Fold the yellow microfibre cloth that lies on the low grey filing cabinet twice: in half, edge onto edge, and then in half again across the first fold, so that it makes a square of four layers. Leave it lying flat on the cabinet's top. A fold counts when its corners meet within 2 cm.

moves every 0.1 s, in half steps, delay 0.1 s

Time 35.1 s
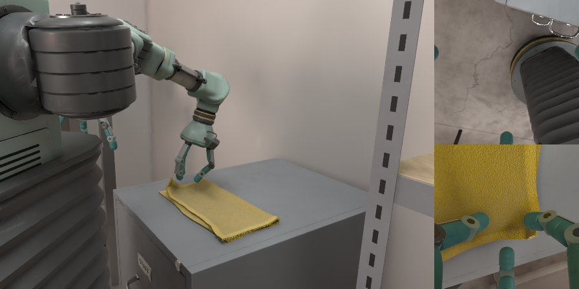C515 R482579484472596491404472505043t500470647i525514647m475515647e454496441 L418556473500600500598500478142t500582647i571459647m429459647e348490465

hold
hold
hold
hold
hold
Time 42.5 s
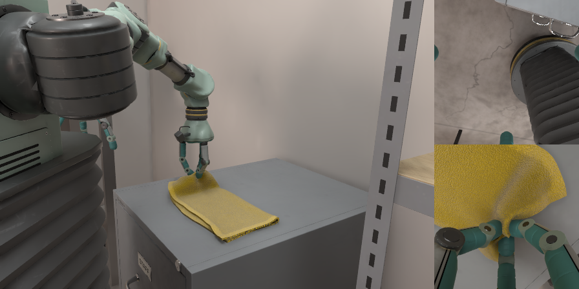C515 R488581489500600494443505582004t500488646i508504648m492504648e453489440 L418556473500600500598500478142t500582647i571459647m429459647e348490465

R516476469501500502500
R535456443
R552442415503500503500
R560444402504500501500
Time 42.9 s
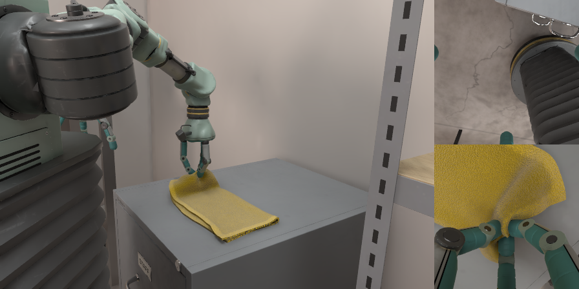C515 R490579486499600494443505582004t500488646i508504648m492504648e452486440 L418556473500600500598500478142t500582647i571459647m429459647e348490465

R564454394504500501500
R567466391e530434483
R569478390502500499500
R569490390502500499500
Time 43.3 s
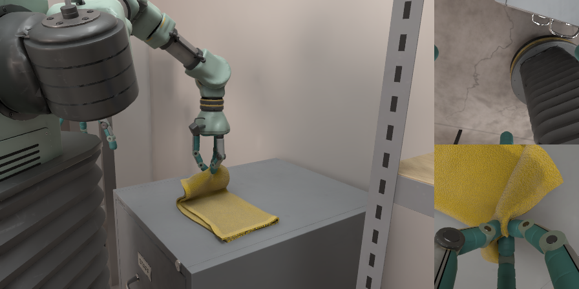C515 R500571471499600496443502582004t500488646i508504648m492504648e453474437 L418556473500600500598500478142t500582647i571459647m429459647e348490465

R569504390
R566514393502500499500
R558524402502500499500
R549526417
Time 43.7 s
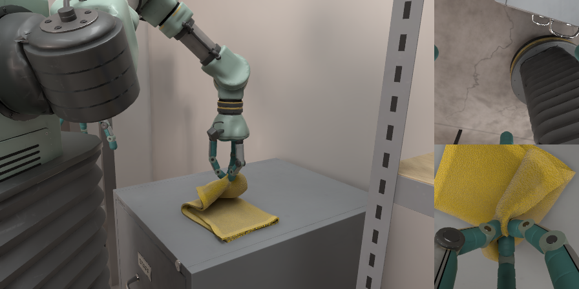C515 R509571457499600498443501582004t500488646i508504648m492504648e461466435 L418556473500600500598500478142t500582647i571459647m429459647e348490465

R533520444502500499500
R518510468e530500500
Re515502501
hold
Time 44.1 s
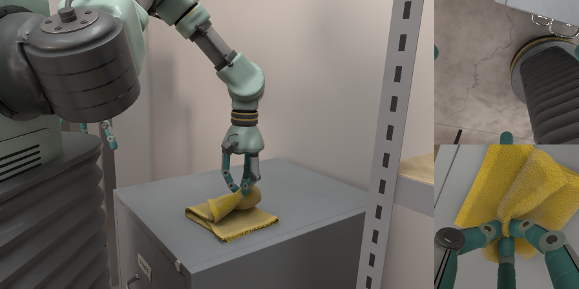C515 R517575445499600499443500582004t500488646i508504648m492504648e469465434 L418556473500600500598500478142t500582647i571459647m429459647e348490465

R499498496499500498500
hold
hold
R499498498
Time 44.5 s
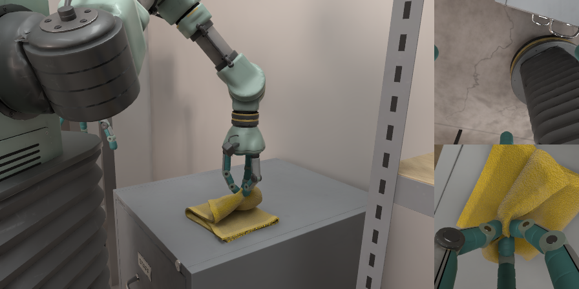C515 R517575445499600499443501582004t500488646i508504648m492504648e470465434 L418556473500600500598500478142t500582647i571459647m429459647e348490465

hold
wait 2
R505500490
R509504484e510510503
R513506478502500499500e510514505
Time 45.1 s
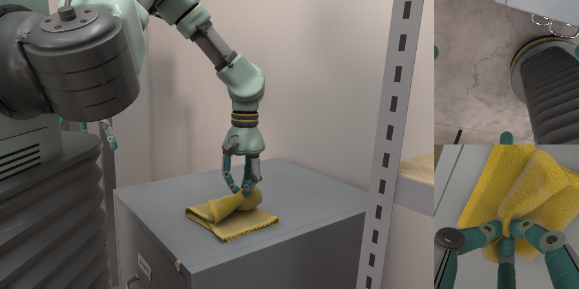C515 R517575444500600498443501582004t500488646i508504648m492504648e470465434 L418556473500600500598500478142t500582647i571459647m429459647e348490465

R513506478e506518506
R509504484e503516508
R505502490e502514506
Re501510504
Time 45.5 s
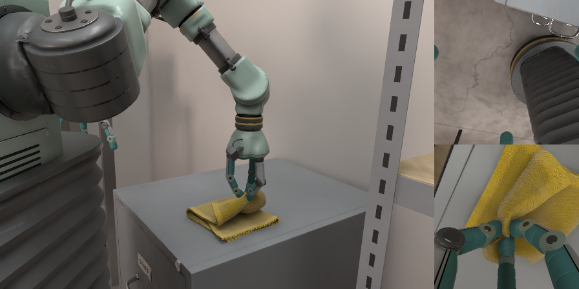C515 R519576442500600499443501582004t500488646i508504648m492504648e471466435 L418556473500600500598500478142t500582647i571459647m429459647e348490465

hold
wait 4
R497498499
hold
hold
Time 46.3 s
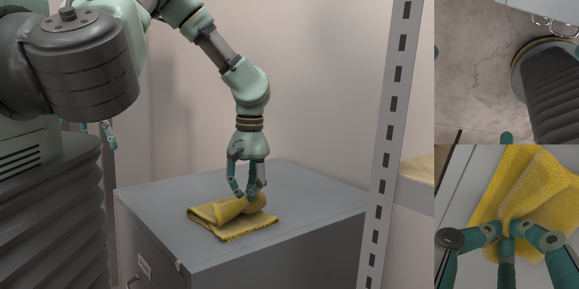C515 R519576441500600499443501582004t500488646i508504648m492504648e471466435 L418556473500600500598500478142t500582647i571459647m429459647e348490465

hold
R501510497
R502522495
R502532493
R502530493e505534513
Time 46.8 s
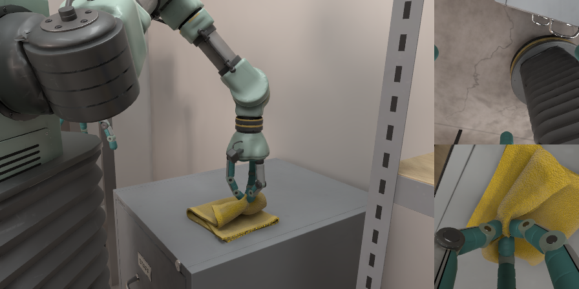C515 R519577441500600499443501582004t500488646i508504648m492504648e471467435 L418556473500600500598500478142t500582647i571459647m429459647e348490465

R502522495e502532512
R501510496502500499500e498518507
Re499512504
hold
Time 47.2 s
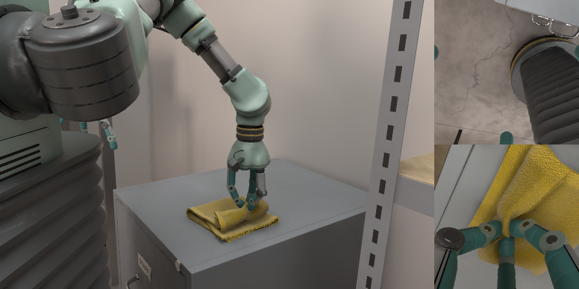C515 R520582441500600499443501582004t500488646i508504648m492504648e472471437 L418556473500600500598500478142t500582647i571459647m429459647e348490465

hold
hold
Rt500515490i471484476m526485477
Rt500484500i506504499m492505500
Ri508506500m491505500
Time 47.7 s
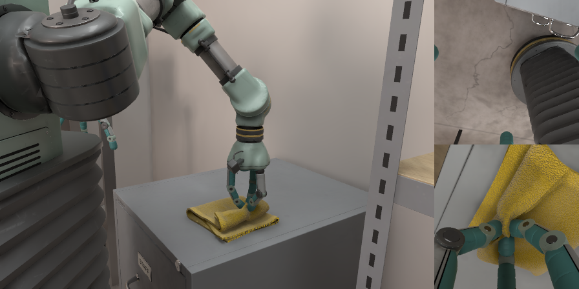C515 R520582441500600500443500582004t500488646i508504648m492504648e472471437 L418556473500600500598500478142t500582647i571459647m429459647e348490465

Rt500482501i508507500m492506500
Rt500488501i508506499m491506499
Ri509505498m490506499
Ri510506499m489507500
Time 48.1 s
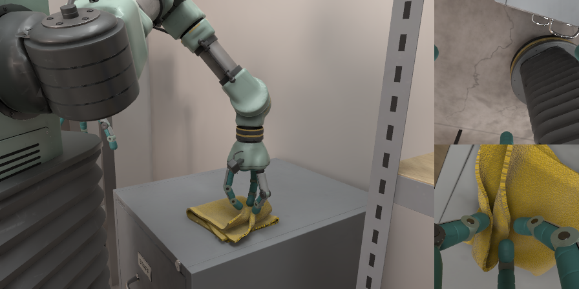C515 R520582441500600500443500582029t500469647i515509647m484509647e472471437 L418556473500600500598500478142t500582647i571459647m429459647e348490465

Ri512507501m489506501
hold
hold
hold
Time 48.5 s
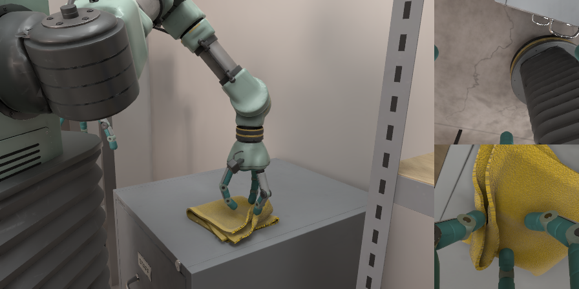C515 R520582441500600500443500582048t500466647i527516647m472516647e472471437 L418556473500600500598500478142t500582647i571459647m429459647e348490465

hold
hold
hold
hold
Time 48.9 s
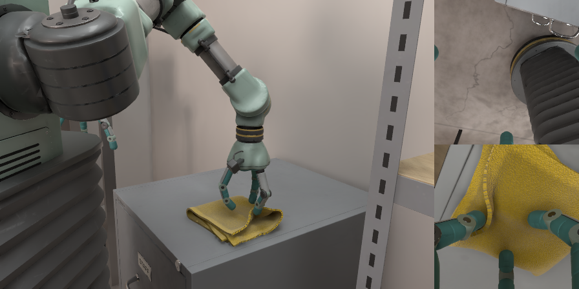C515 R520582441500600500443500582051t500466647i529517647m471516647e472471437 L418556473500600500598500478142t500582647i571459647m429459647e348490465

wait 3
R509498484
R517496470e515508501
R527494458e518512502
R530488453e523510500
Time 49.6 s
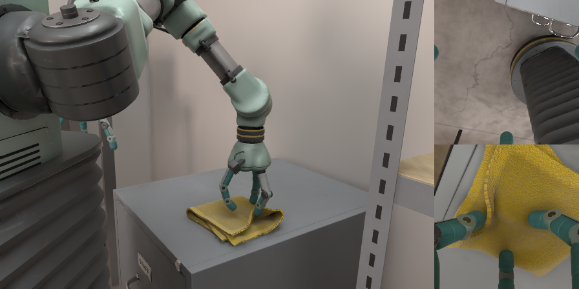C515 R520582440500600500443500582051t500466647i529517647m471516647e473471437 L418556473500600500598500478142t500582647i571459647m429459647e348490465

R529480456
R526468461
R519456470
R511450479
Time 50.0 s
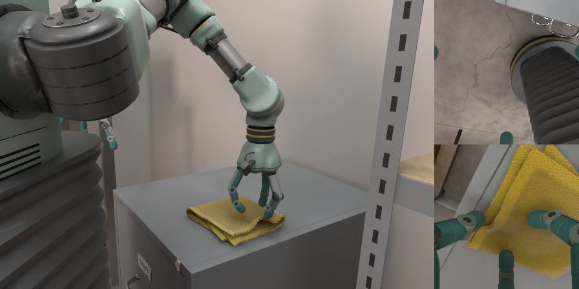C515 R525580433500600500443500582051t500466647i529517647m471516647e476470436 L418556473500600500598500478142t500582647i571459647m429459647e348490465

R506458487
hold
hold
hold
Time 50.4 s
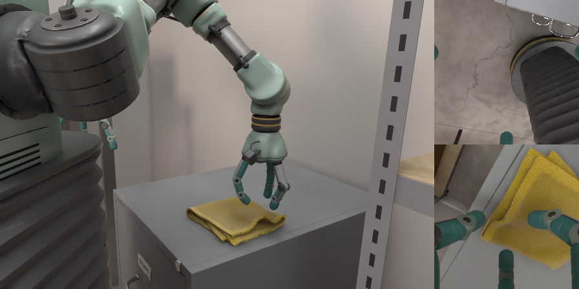C515 R527574430500600500443500582051t500466647i529517647m471516647e476466434 L418556473500600500598500478142t500582647i571459647m429459647e348490465

hold
R492496495500514500500t500505500i496497500m504498500
R487494492500528500500i495497500m505498500
R476494487500542500500t500505500m505498500
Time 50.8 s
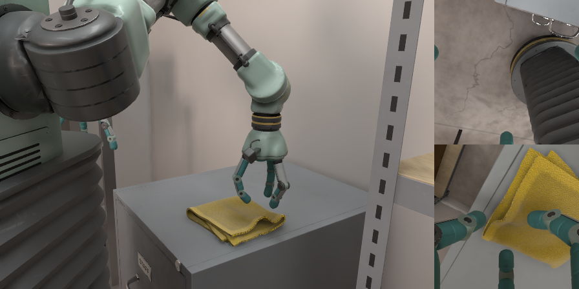C515 R527573430500600500445500584048t500469647i528516647m472516647e476465434 L418556473500600500598500478142t500582647i571459647m429459647e348490465

R471496485500546500500t500504499i495497499m505498499
R463500481500550500500t500510496i488493495m512493495e464510507
R460502478500550500500t500501500i499500500m501499500
R456506478500550500500
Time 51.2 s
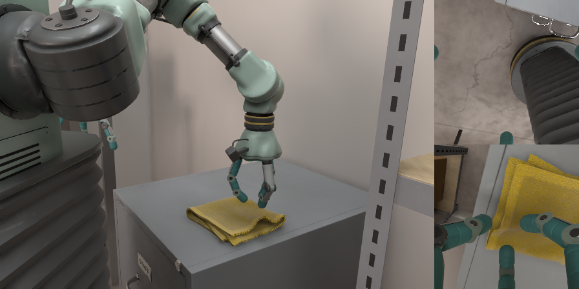C515 R522573428500600500467500594029t500477645i519511645m481511645e471467435 L418556473500600500598500478142t500582647i571459647m429459647e348490465

R455510476500548500500
R455518476500548500500
R456524478500550500500
R460530478500550500500i501500500
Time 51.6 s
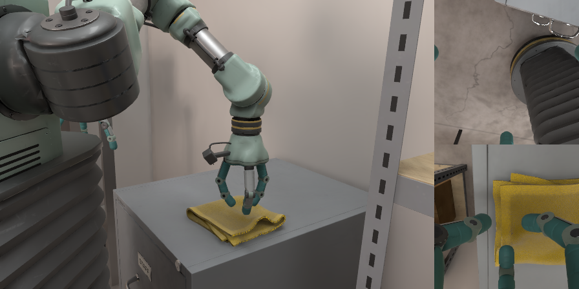C515 R516575425500600500493500600037t500473647i523514647m477513647e465469436 L418556473500600500598500478142t500582647i571459647m429459647e348490465

R466534482500548500500e477536513
R476528485500534500500e488528509
R487516492e498516505
Re499510503
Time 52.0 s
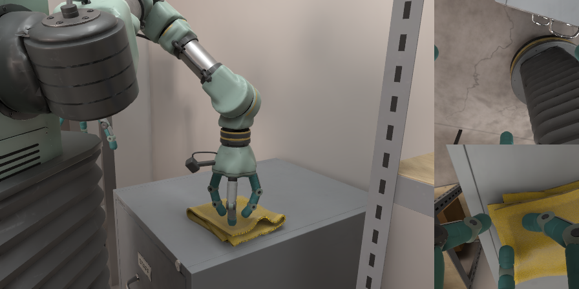C515 R511580423500600500516500599038t500473647i523513647m477513647e461474438 L418556473500600500598500478142t500582647i571459647m429459647e348490465

hold
hold
R520490503508510505500t500496500i503502500m496502500
R541482508514520510500t500490500i508505500m491505500
R563482516521530516500
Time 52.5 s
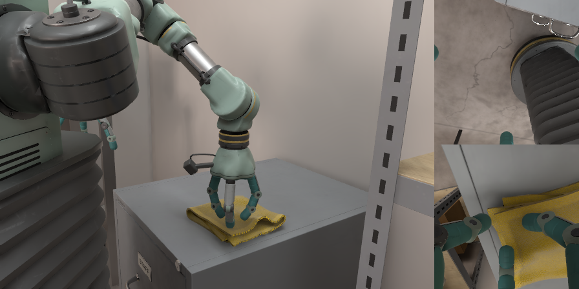C515 R511580422500600500518500598039t500473647i524514647m477513647e461474438 L418556473500600500598500478142t500582647i571459647m429459647e348490465

R572490517521534518500
R572504517522534520500e615508488
R567512514519530518500e597526493
R548512508514520514500e567530497
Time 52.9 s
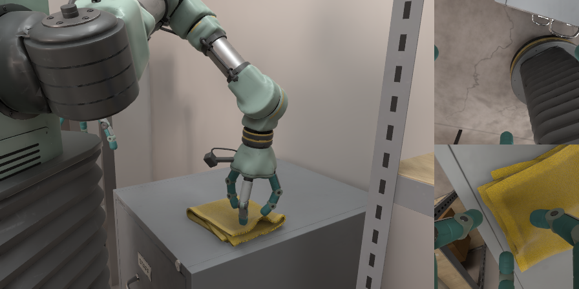C515 R520579426492599511534492594057t500463647i531518647m469518647e478471436 L418556473500600500598500478142t500582647i571459647m429459647e348490465

R527508505507512508500e536524500
hold
hold
hold
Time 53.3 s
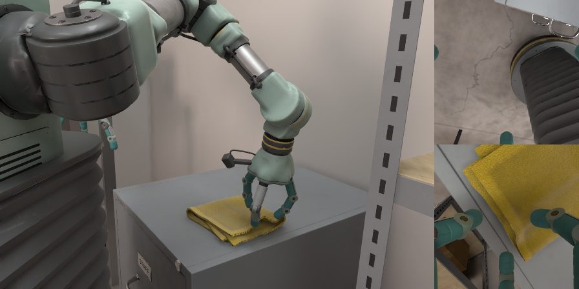C515 R526581427487598518543490590057t500463647i531518647m468518647e486475436 L418556473500600500598500478142t500582647i571459647m429459647e348490465

hold
R500510494511500507500
R499524492522500513500e562522488
R500534489525500516500e576538485
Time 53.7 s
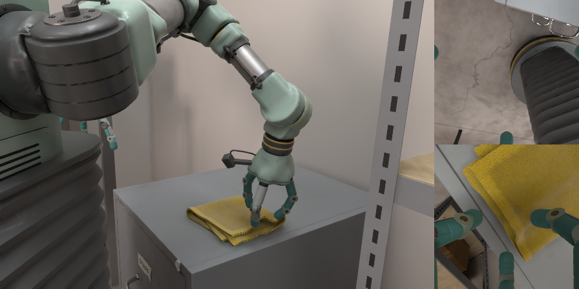C515 R526581427487597518543489589057t500463647i531518647m468518647e487475436 L418556473500600500598500478142t500582647i571459647m429459647e348490465

R503538490525500516500e570546488
R502534493e545548494
R501530496e522546503
R499524496e500544511
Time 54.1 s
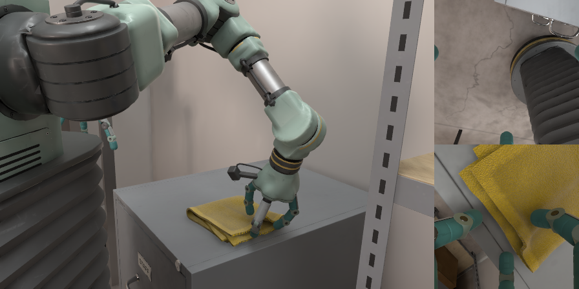C515 R526587426478593530545482588057t500463647i531518647m468518647e498480433 L418556473500600500598500478142t500582647i571459647m429459647e348490465

R497518499e491540512
Re489530510
R497504499
hold
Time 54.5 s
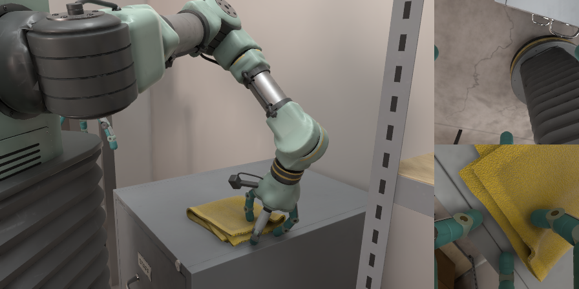C515 R526590426478592531545481587057t500463646i531518647m468518646e498486435 L418556473500600500598500478142t500582647i571459647m429459647e348490465

hold
hold
R498500501t500504500i496497500m504498500
R496500501
R495500504t500505500i496497500
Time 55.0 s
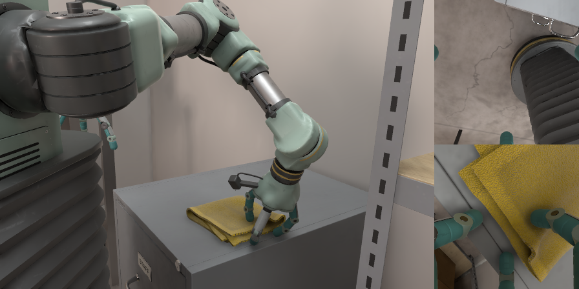C515 R526590426478592531545481587056t500464646i531518647m469518646e498487435 L418556473500600500598500478142t500582647i571459647m429459647e348490465

R493500505t500504500i495498500m504498500
R494500506t500504500i495498500m504498500
R494500506t500504500i495498500m504498500
R494500506t500504500i495497500m504497500
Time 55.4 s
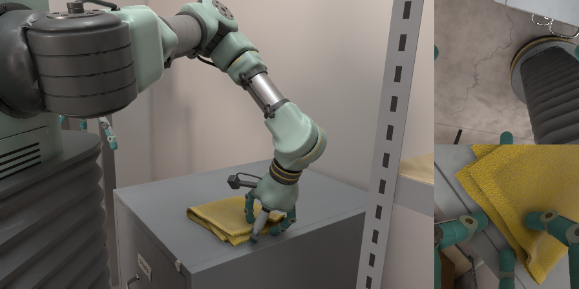C515 R526590427478592531545481587044t500470646i526515647m474516646e497487435 L418556473500600500598500478142t500582647i571459647m429459647e348490465

R494500506t500504501i495497500
R494500506t500504501i495497500m503498501
R494500506t500504500i495497499m504498500
R494500506t500505500i495497500m504498500
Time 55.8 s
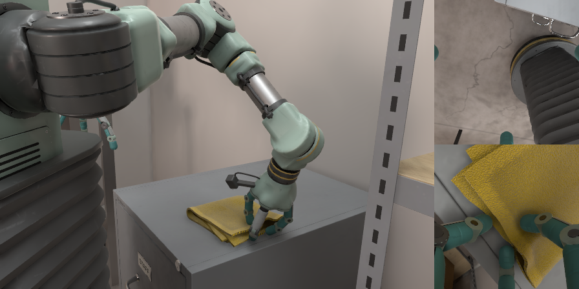C515 R525591428478592531545481587034t500475647i521512647m477513646e496487436 L418556473500600500598500478142t500582647i571459647m429459647e348490465

R494498506t500505500i495497500m505497500
R494496506t500505500
R493494505t500505500i495497500m504497500e483512506
R493494505t500505500i495497500m505497500e479516507
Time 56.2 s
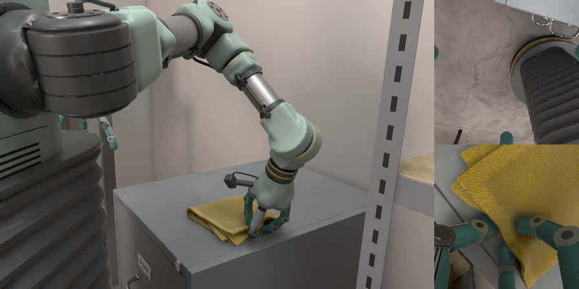C515 R524591429478592531545481587023t500481647i516509647m482511647e494487436 L418556473500600500598500478142t500582647i571459647m429459647e348490465

R493494505t500505500i495497500m505497500e472520512
R494494506t500505500i495497499m505497500e479516507
R494494506t500505500i494496500m505497500e485510505
R494496506t500505499i494496499m506497499e487508505
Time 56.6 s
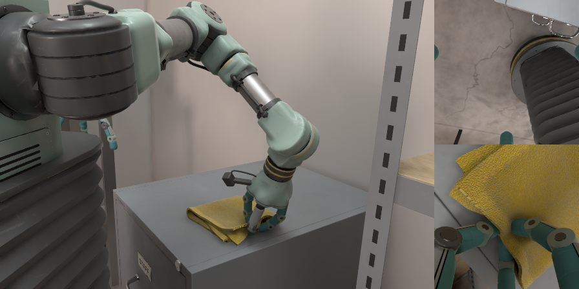C515 R523590430478592531545481587013t500486647i512507647m486508647e491489438 L418556473500600500598500478142t500582647i571459647m429459647e348490465

R493494505t500506499i494496499m506497499
Rt500506499i492495498m507497499
R496496501t500504499i497498498m507497499
R498490501t500501499m507496499
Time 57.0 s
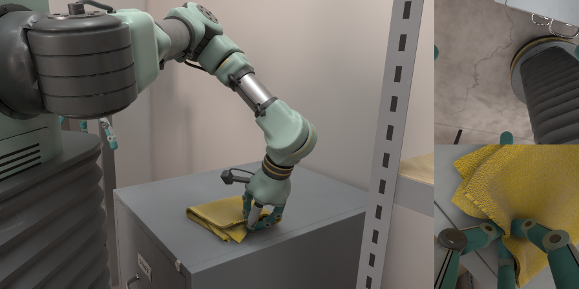C515 R522590431478592531545481587008t500488648i510506649m489506648e489489438 L418556473500600500598500478142t500582647i571459647m429459647e348490465

R498480501497500497500t500510495i486492492m512493493
R497470503494500496500t500523487i471483479m527485479
R495466504491500493500t500533478i460477463m537479463
R495472504t500535475i458476458m539478459
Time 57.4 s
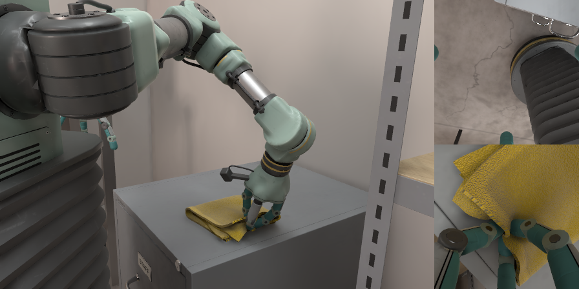C515 R522588432479593530545482588005t500489647i509505648m491505648e488487438 L418556473500600500598500478142t500582647i571459647m429459647e348490465

R496482501i459476458
Rt500533475
hold
hold
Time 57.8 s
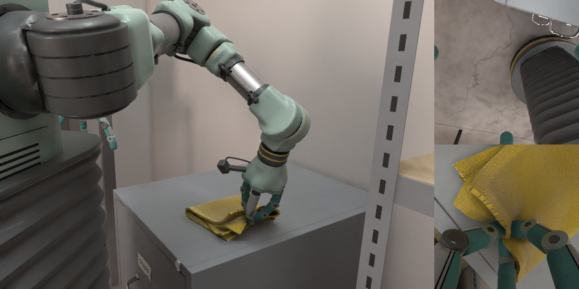C515 R522585432481594527544483588004t500491647i509506648m491505648e483485439 L418556473500600500598500478142t500582647i571459647m429459647e348490465

R497484503497500499500
R492470507
R490458512497500497500
R486454516497500497500
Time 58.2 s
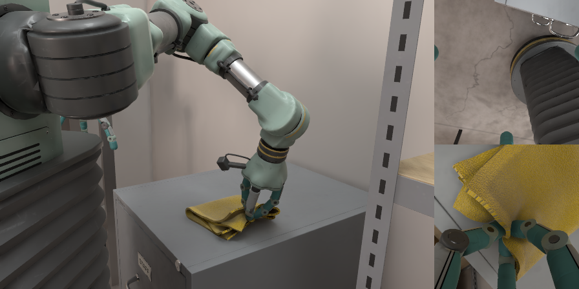C515 R522583433481595526544484588004t500491647i509506648m491505648e482484439 L418556473500600500598500478142t500582647i571459647m429459647e348490465

R485456518497500497500
R485460518495500498500
R490470512
hold
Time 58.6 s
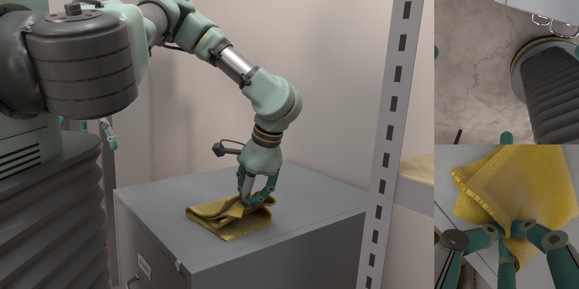C515 R520577435483595525544485589004t500491647i509506648m491505648e476480439 L418556473500600500598500478142t500582647i571459647m429459647e348490465

hold
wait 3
Ri469481473
Ri502501498
Ri505502499
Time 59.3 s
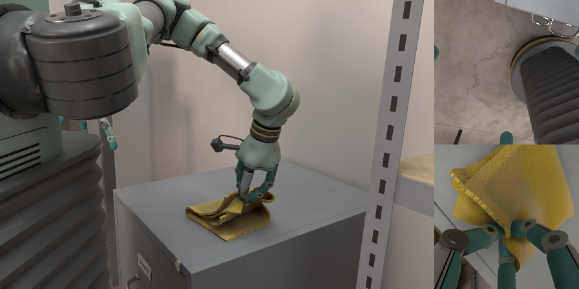C515 R519575436483596524544486589004t500491647i509506648m492505648e474479439 L418556473500600500598500478142t500582647i571459647m429459647e348490465

hold
hold
Ri494499498
hold
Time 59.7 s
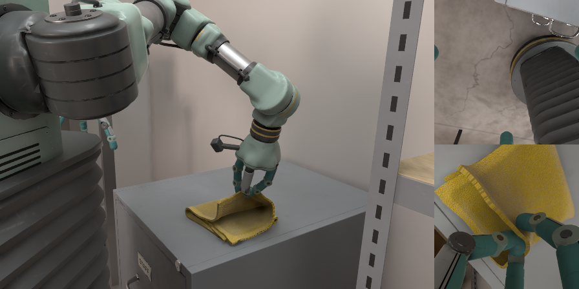C515 R519575436483596524544486589009t500504639i520509649m503512643e474479439 L418556473500600500598500478142t500582647i571459647m429459647e348490465

hold
hold
hold
hold
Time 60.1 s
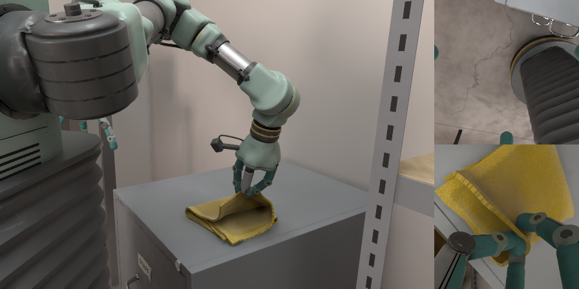C515 R519575436483596524544486589010t500504639i520509649m503512643e474479439 L418556473500600500598500478142t500582647i571459647m429459647e348490465

hold
R497498499t500516487i491497498m525472469
R496504501t500483506i496501497m492491499
R495510504t500476508m474501504
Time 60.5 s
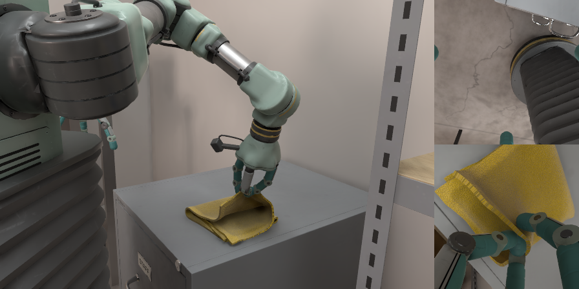C515 R519575436483596524544486589010t500504639i520509649m503512643e474479439 L418556473500600500598500478142t500582647i571459647m429459647e348490465

R494516506i496502497m471502504
R493518509m477503503
R490516512i501501500m495500501
R490512512m504498500e491512503
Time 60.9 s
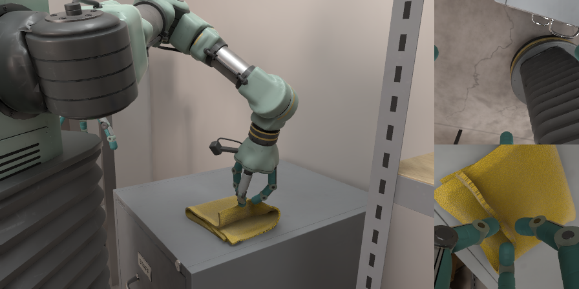C515 R518577437483596524544486589025t500481647i515510646m478512647e473481440 L418556473500600500598500478142t500582647i571459647m429459647e348490465

R491508510i502500501
hold
Rm502500500
hold
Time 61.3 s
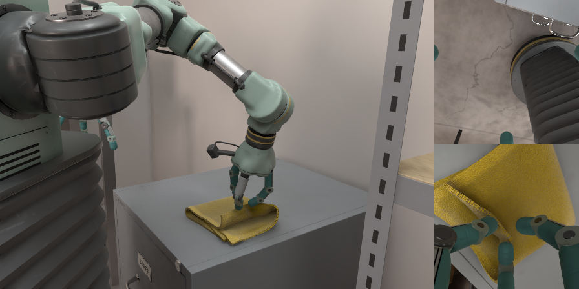C515 R517579439483596524544486589024t500480647i517510647m482510647e472482440 L418556473500600500598500478142t500582647i571459647m429459647e348490465

hold
R504492492503500501500
R508488487505500502500
R513486478508500505500
R516490475508500505500
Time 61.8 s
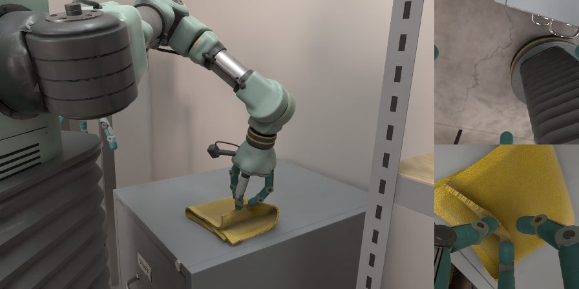C515 R518579438482595525544485588024t500480647i517510647m482510647e473482440 L418556473500600500598500478142t500582647i571459647m429459647e348490465

R516494475508500505500
R515500476508500505500
hold
R504500488
